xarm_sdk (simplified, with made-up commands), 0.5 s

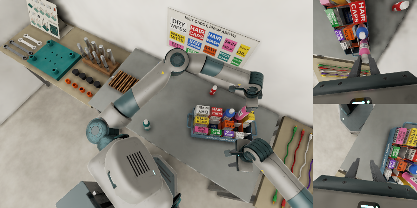R 443 -239 1002, 0 0 -100, 78 63 0, 42. L 728 -135 1026, 21 -27 -94, 78 62 0, 25. Base. Camera 116 -85 1890, 27 33 -90, 73 -68 -3
right.set_servo_cartesian([442.6, -239.3, 1001.7, 179.9, 0.0, 128.8])
right.set_gripper_position(278)
left.set_servo_cartesian([727.7, -135.5, 1026.1, 179.9, 20.0, 128.6])
left.set_gripper_position(167)
base.move(0.0, 0.0, 0.0)

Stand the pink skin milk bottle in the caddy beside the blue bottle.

right.set_servo_cartesian([442.7, -239.4, 1001.7, 180.0, 0.0, 128.8])
left.set_servo_cartesian([726.7, -134.5, 957.7, 180.0, 20.0, 128.6])
left.set_gripper_position(148)
